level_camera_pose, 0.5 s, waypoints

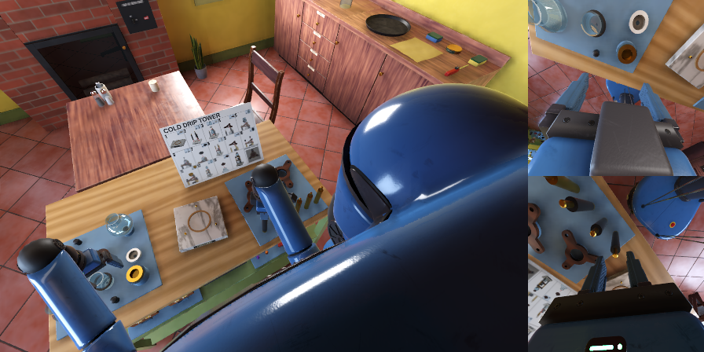R 2 758 352, 0 100 0, -2 0 -100, 38. L -490 742 134, 0 100 0, 77 0 64, 94. Base. Head -40 56. Camera 964, 0 83 55, 100 0 0
R501689338500600500498500400038 L378686284500600500577500564094 B500500500 E500500

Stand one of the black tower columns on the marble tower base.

R501712338499600500498500400038
